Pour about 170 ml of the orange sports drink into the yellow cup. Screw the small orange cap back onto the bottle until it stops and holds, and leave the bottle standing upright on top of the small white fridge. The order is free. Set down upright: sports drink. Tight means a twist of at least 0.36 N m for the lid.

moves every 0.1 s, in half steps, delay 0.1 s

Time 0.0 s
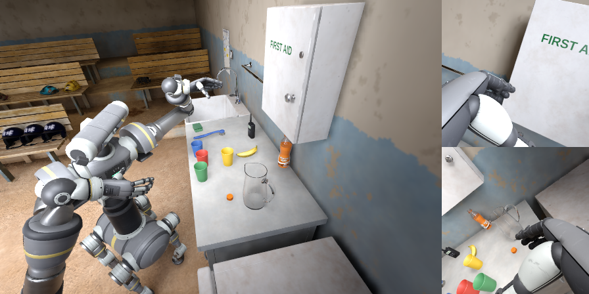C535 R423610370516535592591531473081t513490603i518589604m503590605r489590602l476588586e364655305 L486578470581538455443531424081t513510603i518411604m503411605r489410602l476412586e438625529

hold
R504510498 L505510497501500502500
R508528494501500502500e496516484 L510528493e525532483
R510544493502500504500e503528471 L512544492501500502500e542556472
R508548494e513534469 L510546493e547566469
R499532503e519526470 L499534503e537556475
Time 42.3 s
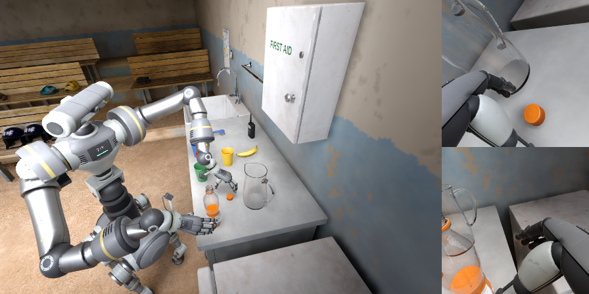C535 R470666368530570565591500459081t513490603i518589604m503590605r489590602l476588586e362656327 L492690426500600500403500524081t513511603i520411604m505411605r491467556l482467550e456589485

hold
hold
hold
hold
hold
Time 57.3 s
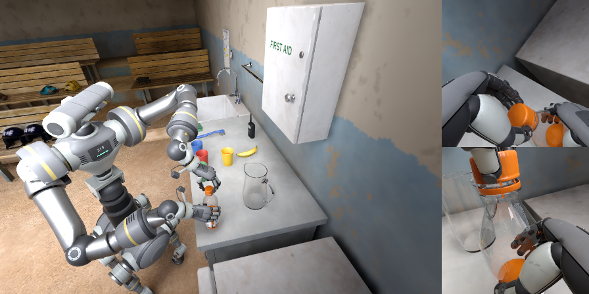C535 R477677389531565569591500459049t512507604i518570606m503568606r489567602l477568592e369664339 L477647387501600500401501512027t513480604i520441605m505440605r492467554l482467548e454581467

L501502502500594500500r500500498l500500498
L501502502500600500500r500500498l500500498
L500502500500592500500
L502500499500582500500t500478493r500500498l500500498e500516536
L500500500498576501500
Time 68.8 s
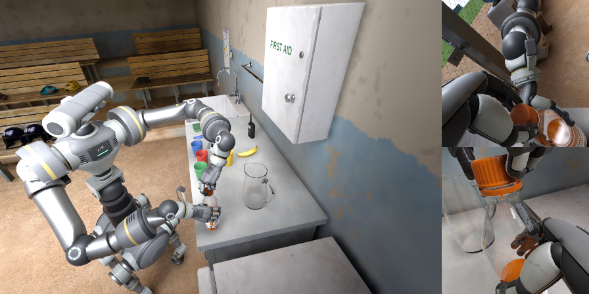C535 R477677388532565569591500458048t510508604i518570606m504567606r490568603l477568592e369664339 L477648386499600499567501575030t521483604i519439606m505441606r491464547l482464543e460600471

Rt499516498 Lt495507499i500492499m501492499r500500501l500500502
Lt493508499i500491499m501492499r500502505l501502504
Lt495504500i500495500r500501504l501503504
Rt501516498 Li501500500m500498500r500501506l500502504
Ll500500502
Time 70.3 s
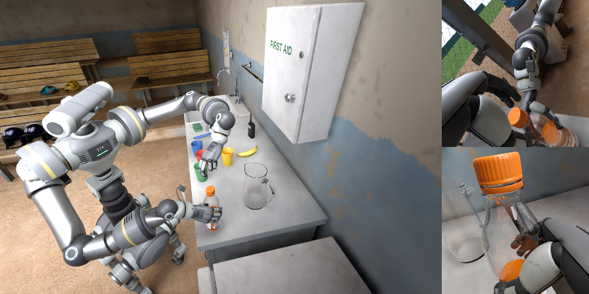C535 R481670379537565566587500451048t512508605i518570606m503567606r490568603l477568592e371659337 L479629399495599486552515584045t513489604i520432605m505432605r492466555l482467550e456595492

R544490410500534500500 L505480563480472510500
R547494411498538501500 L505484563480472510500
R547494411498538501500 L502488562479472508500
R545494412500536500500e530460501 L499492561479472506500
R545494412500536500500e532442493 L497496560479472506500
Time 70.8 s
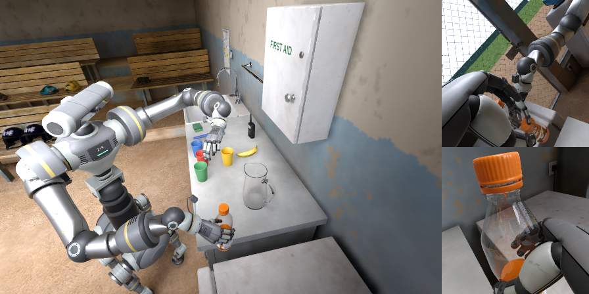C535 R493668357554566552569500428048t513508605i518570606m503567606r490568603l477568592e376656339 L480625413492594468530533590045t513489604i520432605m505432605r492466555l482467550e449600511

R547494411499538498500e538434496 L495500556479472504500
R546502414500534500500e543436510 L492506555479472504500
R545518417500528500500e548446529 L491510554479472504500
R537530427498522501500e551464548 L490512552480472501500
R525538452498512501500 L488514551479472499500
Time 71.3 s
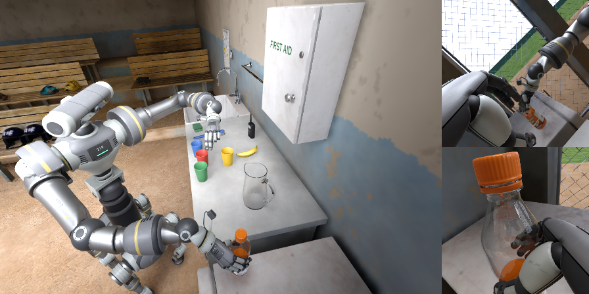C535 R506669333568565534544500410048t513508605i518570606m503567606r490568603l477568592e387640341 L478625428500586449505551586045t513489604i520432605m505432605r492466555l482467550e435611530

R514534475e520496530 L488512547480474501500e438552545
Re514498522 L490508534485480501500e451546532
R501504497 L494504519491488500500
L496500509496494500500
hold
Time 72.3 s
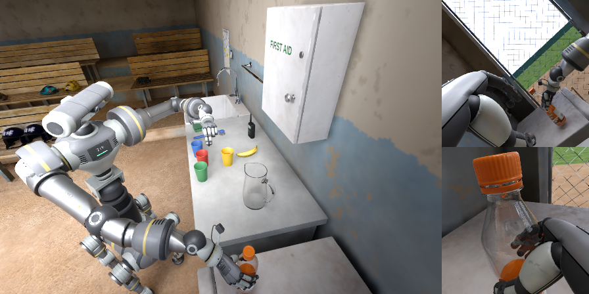C535 R510676326569566530540500408048t513508605i518570606m503567606r490568603l477568592e393638349 L476628438512577437487564576045t513489604i520432605m505432605r492466555l482467550e420622541

hold
hold
hold
hold
R500502500
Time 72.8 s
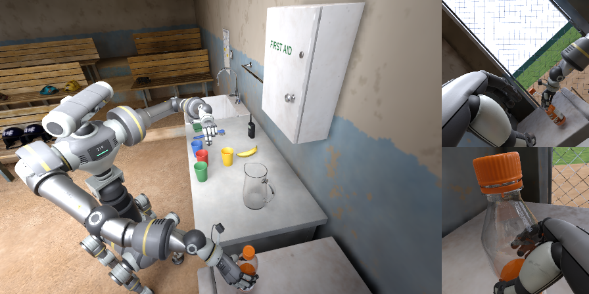C535 R510676326569566530540500408048t513508605i518570606m503567606r490568603l477568592e393638349 L476628438512577437487564576045t513489604i520432605m505432605r492466555l482467550e420622541

R498506501
R498510501
R499510498
R500510500
R501508502
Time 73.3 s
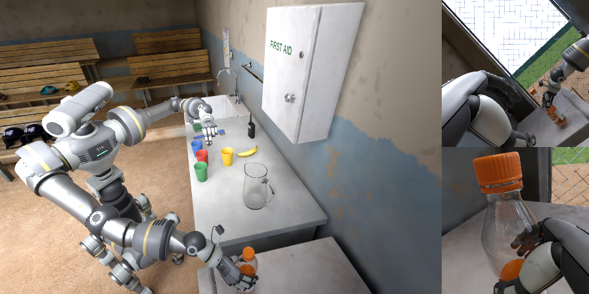C535 R510678325569566530539500408048t513508605i518570606m503567606r490568603l477568592e393639350 L476628438512577438487564576045t513489604i520432605m505432605r492466555l482467550e420622541

R498508501
R498508501
R499510498
R500510500
R500514500
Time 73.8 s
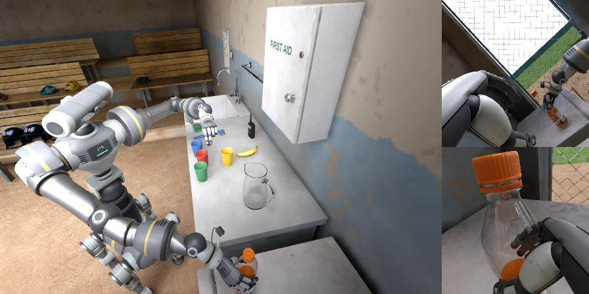C535 R510680326569565530540500408048t513508605i518570606m503567606r490567603l477568592e394639352 L476628438512577437487564576045t513489604i520432605m505432605r492466555l482467550e420622541

R500498500t498517498
hold
hold
hold
hold
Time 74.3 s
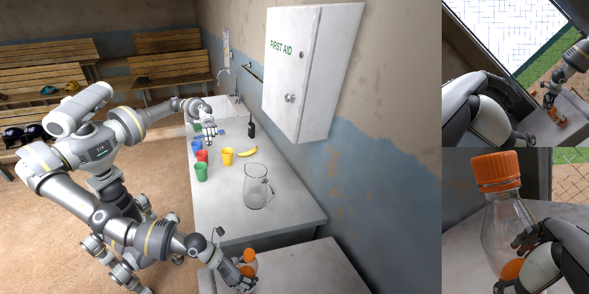C535 R510680326569566530540500408048t513509605i518570606m503567606r490567603l477568592e394639351 L476628438512577438487564576045t513489604i520432605m505432605r492466555l482467550e420622541

hold
R500500500t499508500m500493499r500498500 Lt500503500i500497500m500497500
Rt500499500i499500500m500499500r500499500 Lt500507500i500493500m500493500
Ri500501500m500501500r500501500l500501500 Lt500510500i500490500m500490500
Lt500511500i500489500m500489500
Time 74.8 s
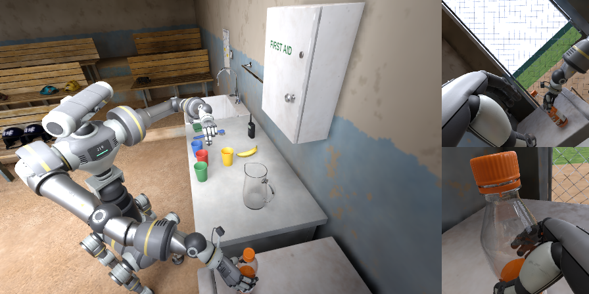C535 R510680326569566530539500408049t512507605i517570606m503567606r489567603l477568592e394639351 L476628438512577437487564576051t513492604i520429605m505429605r492466555l482467550e420622541

Rt500501500i500502500m500501500r500502500l500502500 Lt500511500i499492501m500489500
Rt500501500i500502500m500501500r500502500l500502500 Lt500511499i500491500m500489500
Rt500497500i500506500m500505500r500505500l500505500 Lt500508499i500493499m500492500
Rt500493500i500511500m500513499r500511499l500510498 Li500495499
Rt500488499i500512499m500513499r500513499l500511497
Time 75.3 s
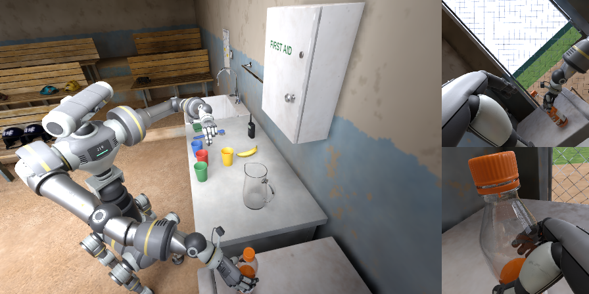C535 R510680326569566530540500408059t512503604i517576606m503572606r489572603l477574592e394639351 L476628438512577437487564576081t512510603i520412605m505411605r492466555l482467550e420622541

Rt500486498i500512497m500512499r500512499l500510496
Rt501486496i500507498m500510500r500508500l499508496
Rt501489496i500503499r500506500
Rm500503500r500504500
Rt500499500
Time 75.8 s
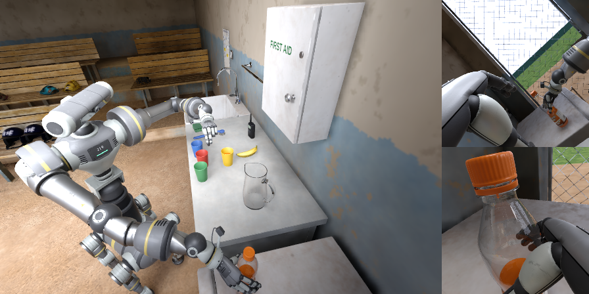C535 R510680326569566530540500408081t513485601i517590604m503589605r489588602l476587586e394639351 L476628438512577437487564576081t512511603i520411604m506410605r492466555l482467550e420622541

Rt501503501
Rt500506502
Rt500506502
Rt500507503
Rt500507502
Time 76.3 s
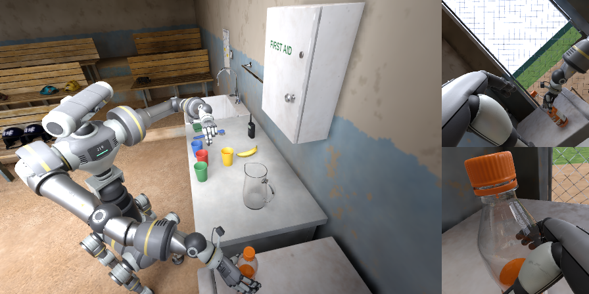C535 R510680326569566530540500408081t513488602i517589604m503590605r489590602l476588586e394639351 L476628438512577437487564576081t512511603i520411604m506410605r492466555l482467550e420622541

hold
hold
hold
hold
Rt500499499
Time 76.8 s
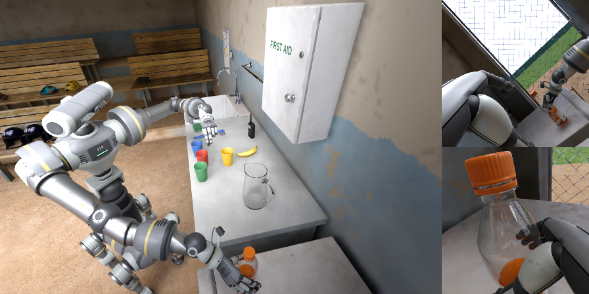C535 R510680326569566530540500408081t514495604i517589604m503590605r489590602l476588586e394639351 L476628438512577437487564576081t512511603i520411604m506410605r492466555l482467550e420622541

hold
hold
Rt499499500
hold
hold
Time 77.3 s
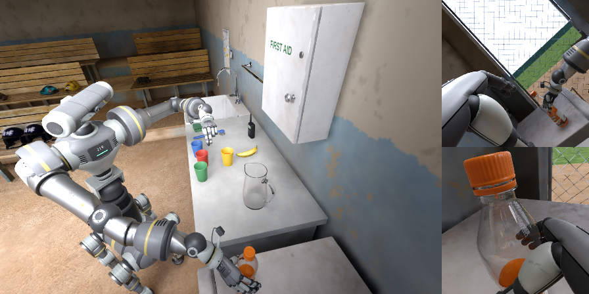C535 R510680326569566530540500408081t513494603i517589604m503590605r489590602l476588586e394639351 L476628438512577437487564576081t512511603i520411604m506410605r492466555l482467550e420622541

hold
hold
hold
hold
hold
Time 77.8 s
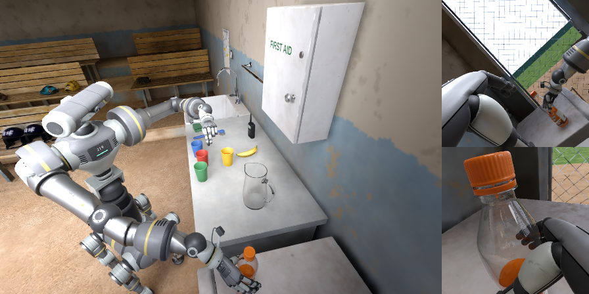C535 R510680326569566530540500408081t513494603i517589604m503590605r489590602l476588586e394639351 L476628438512577437487564576081t512511603i520411604m506410605r492466555l482467550e420622541

Rt501500500
hold
hold
hold
hold
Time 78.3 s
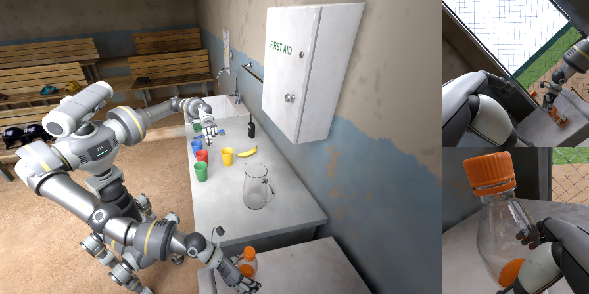C535 R510680326569566530540500408081t514494603i517589604m503590605r489590602l476588586e394639351 L476628438512577437487564576081t512511603i520411604m506410605r492466555l482467550e420622541

hold
hold
hold
hold
hold
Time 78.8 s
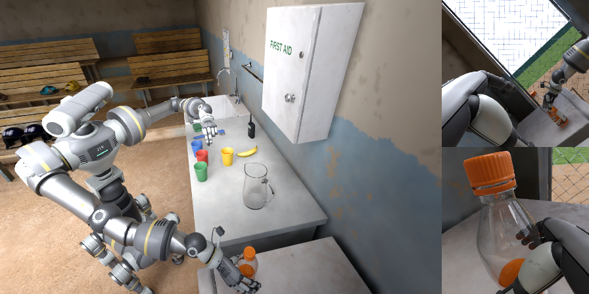C535 R510680326569566530540500408081t514494603i517589604m503590605r489590602l476588586e394639351 L476628438512577437487564576081t512511603i520411604m506410605r492466555l482467550e420622541

hold
Rt499500500
hold
hold
hold
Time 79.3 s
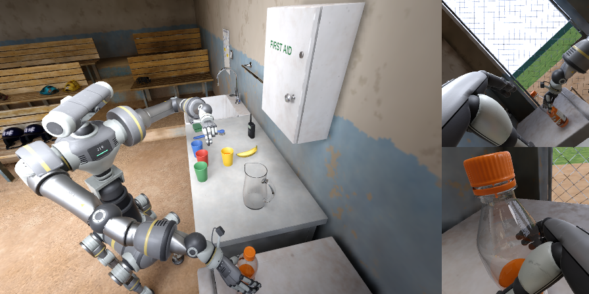C535 R510680326569566530540500408081t513494603i517589604m503590605r489590602l476588586e394639351 L476628438512577437487564576081t512511603i520411604m506410605r492466555l482467550e420622541

hold
R491498496
R477496489
R456490480t500498500
R439482477
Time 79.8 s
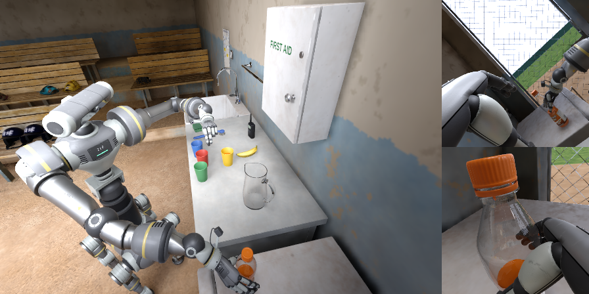C535 R507679325569566529539500408081t513494603i517589604m503590605r489590602l476588586e391641347 L476628438512577437487564576081t512511603i520411604m506410605r492466555l482467550e420622541

R427478476t500498500
R427476481t500498500
R427472485t500498500
R429468489
R428466491
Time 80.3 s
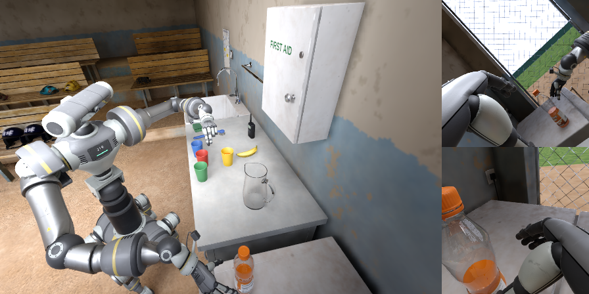C535 R489674319569566529539500408081t512490603i517589604m503590605r489590602l476588586e370645326 L476628438512577437487564576081t512511603i520411604m506410605r492466555l482467550e420622541

R429468493
R438472493
R454478494
R474486497
R488494499
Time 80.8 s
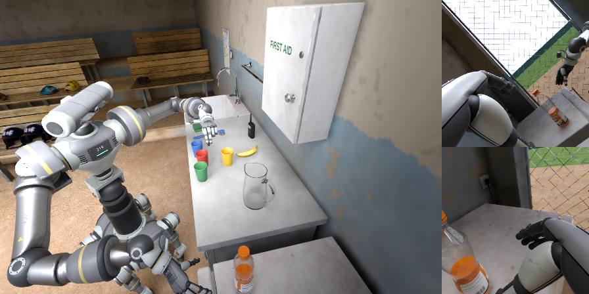C535 R472666317569566529539500408081t512489603i517589604m503590605r489590602l476588586e354643316 L476628438512577437487564576081t512511603i520411604m506410605r492466555l482467550e420622541

hold
hold
hold
hold
hold
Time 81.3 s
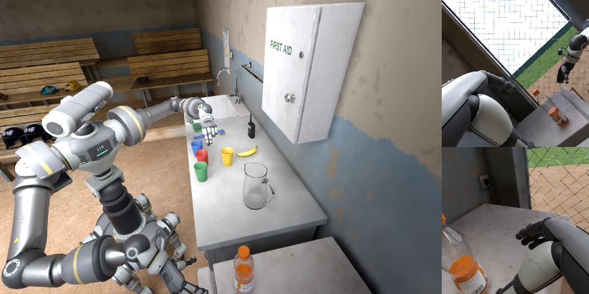C535 R471665317569566530539500408081t512489603i517589604m503590605r489590602l476588586e352643316 L476628438512577437487564576081t512511603i520411604m506410605r492466555l482467550e420622541

R502502499
R504502498
hold
hold
hold
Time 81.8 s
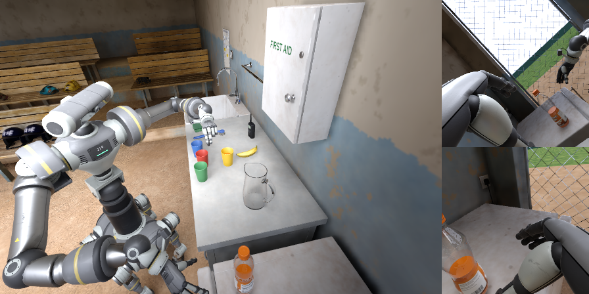C535 R471665317569566530540500408081t512489603i517589604m503590605r489590602l476588586e353643316 L476628438512577437487564576081t512511603i520411604m506410605r492466555l482467550e420622541

hold
hold
hold
hold
hold
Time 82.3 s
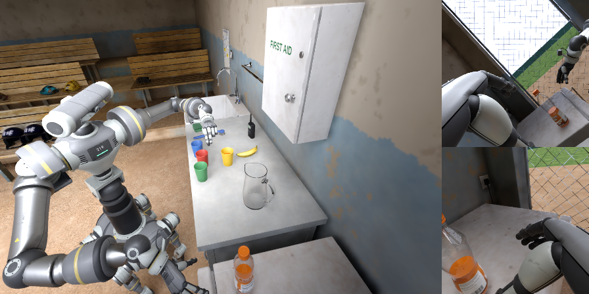C535 R471665317569566530540500408081t512489603i517589604m503590605r489590602l476588586e353643316 L476628438512577437487564576081t512511603i520411604m506410605r492466555l482467550e420622541

hold
hold
hold
hold
hold
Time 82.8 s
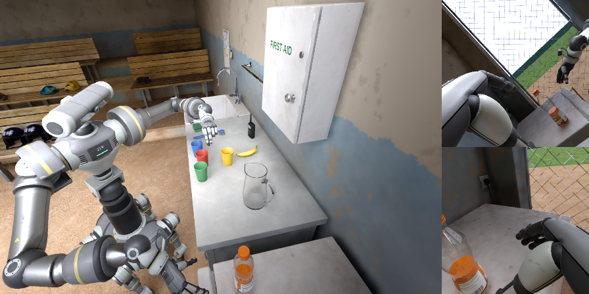C535 R471665317569566530540500408081t512489603i517589604m503590605r489590602l476588586e353643316 L476628438512577437487564576081t512511603i520411604m506410605r492466555l482467550e420622541

hold
hold
hold
hold
hold
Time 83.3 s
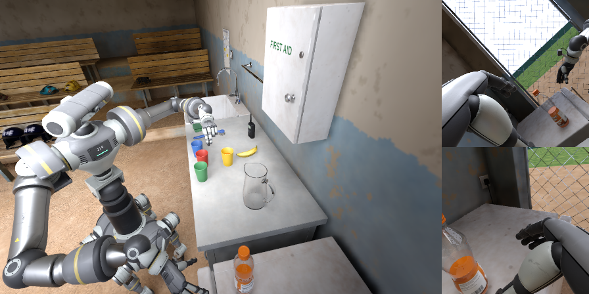C535 R471665317569566530540500408081t512489603i517589604m503590605r489590602l476588586e353643316 L476628438512577437487564576081t512511603i520411604m506410605r492466555l482467550e420622541

done
